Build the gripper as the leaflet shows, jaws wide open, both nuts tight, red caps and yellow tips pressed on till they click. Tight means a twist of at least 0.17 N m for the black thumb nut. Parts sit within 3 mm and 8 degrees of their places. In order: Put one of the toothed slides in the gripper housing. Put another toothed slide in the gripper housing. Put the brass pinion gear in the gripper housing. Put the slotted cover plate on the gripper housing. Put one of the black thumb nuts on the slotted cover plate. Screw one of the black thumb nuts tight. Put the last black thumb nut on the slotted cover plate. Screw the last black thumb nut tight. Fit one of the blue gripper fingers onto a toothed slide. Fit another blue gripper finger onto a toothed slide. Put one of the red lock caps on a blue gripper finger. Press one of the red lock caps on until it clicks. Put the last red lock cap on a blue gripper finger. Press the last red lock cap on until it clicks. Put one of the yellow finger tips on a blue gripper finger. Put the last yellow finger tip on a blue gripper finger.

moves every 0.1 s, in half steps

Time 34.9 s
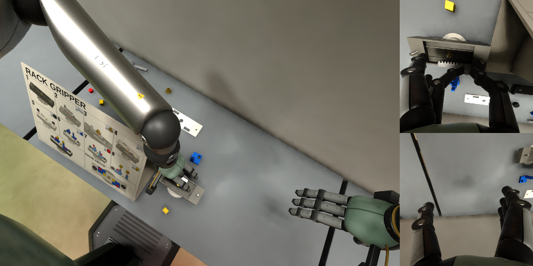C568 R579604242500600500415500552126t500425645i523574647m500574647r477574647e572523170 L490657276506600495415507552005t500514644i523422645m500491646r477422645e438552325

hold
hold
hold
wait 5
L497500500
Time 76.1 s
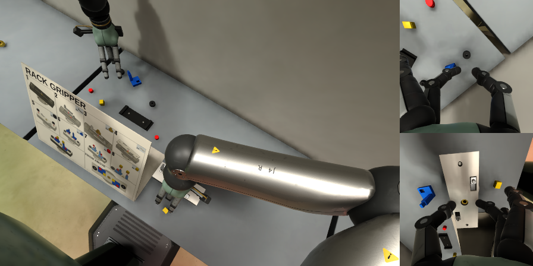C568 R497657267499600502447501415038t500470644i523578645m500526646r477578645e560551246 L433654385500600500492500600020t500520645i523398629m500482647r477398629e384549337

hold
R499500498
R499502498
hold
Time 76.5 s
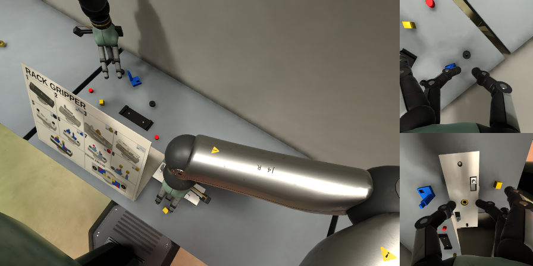C568 R497658267499600502447501415038t500470644i523578645m500526646r477578645e560551246 L433654385500600500492500600020t500520645i523398629m500482647r477398629e384549337

hold
R499500498
R499502498
hold
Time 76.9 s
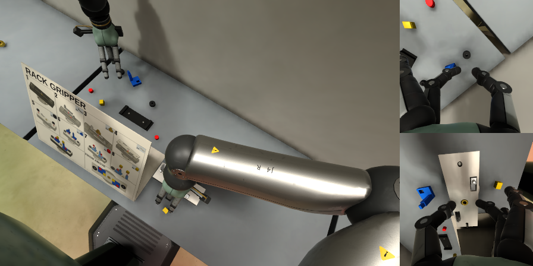C568 R498658267499600502447501415038t500470644i523578645m500526646r477578645e559552246 L433654385500600500492500600020t500520645i523398629m500482647r477398629e384549337

R499500498
R498500497
R498502497
hold
R497502500
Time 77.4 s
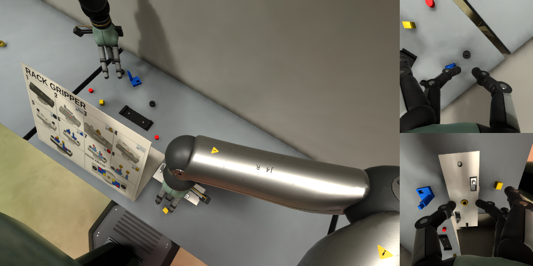C568 R497659267499600502447501415038t500470644i523578645m500526646r477578645e559552246 L433654385500600500492500600020t500520645i523398629m500482647r477398629e384549337

hold
hold
R499502498
hold
hold
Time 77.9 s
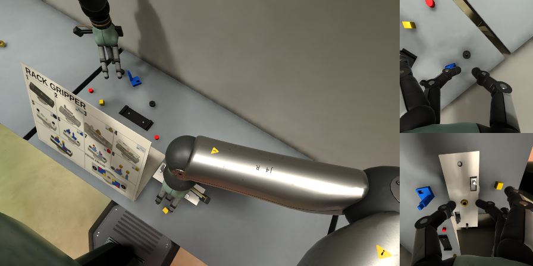C568 R497659267499600502447501415038t500470644i523578645m500526646r477578645e559552246 L433654385500600500492500600020t500520645i523398629m500482647r477398629e384549337

R499500498
R499502498
hold
hold
R499502498
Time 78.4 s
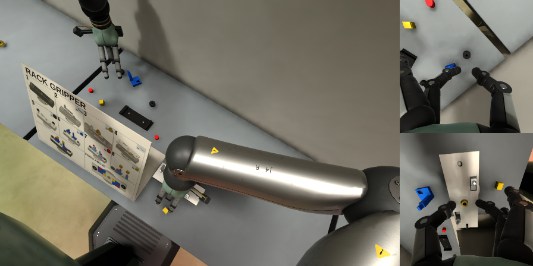C568 R497659267499600502447501415038t500470644i523578645m500526646r477578645e559553246 L433654385500600500492500600020t500520645i523398629m500482647r477398629e384549337

hold
hold
R499500498
R499502498
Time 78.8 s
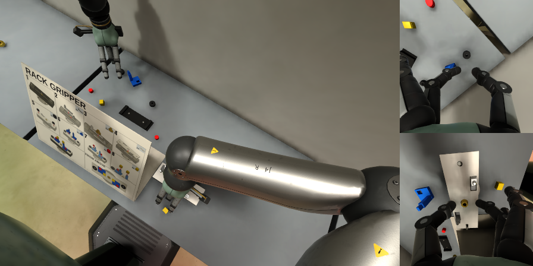C568 R497660267499600502447501415038t500470644i523578645m500526646r477578645e559553246 L433654385500600500492500600020t500520645i523398629m500482647r477398629e384549337

hold
hold
R499502498
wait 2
R499500498
R499498498
R500500497
R500502497
hold
R500504497
R499502498
R502500499
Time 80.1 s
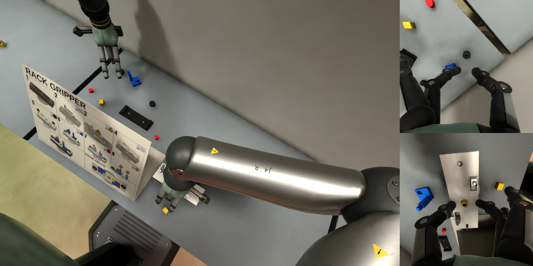C568 R497660267499600502447501415038t500470644i523578645m500526646r477578645e560553246 L433654385500600500491500600020t500520645i523398629m500482647r477398629e384549337

hold
R502498499
hold
R503498498
R502500496
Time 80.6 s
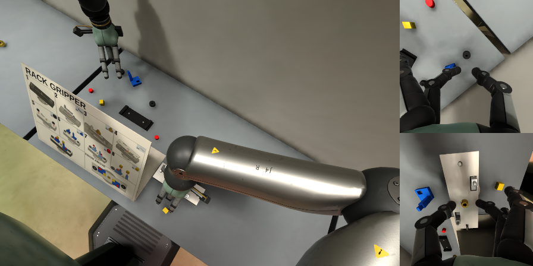C568 R498660267499600502447501415038t500470644i523578645m500526646r477578645e560553246 L433654385500600500492500600020t500520645i523398629m500482647r477398629e384549337

R502502496
R500504497
hold
R502504496
R501502494
R500500493
hold
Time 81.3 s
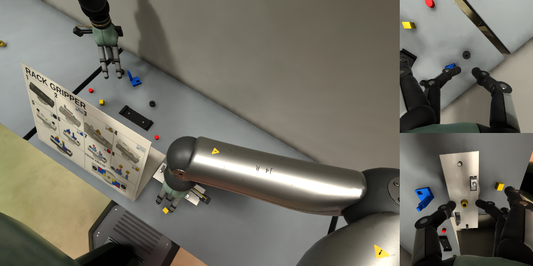C568 R498660267499600502447501415038t500470644i523578645m500526646r477578645e560553246 L433654385500600500492500600020t500520645i523398629m500482647r477398629e384549337

R496496495
R496498495
R496500495
R498502494
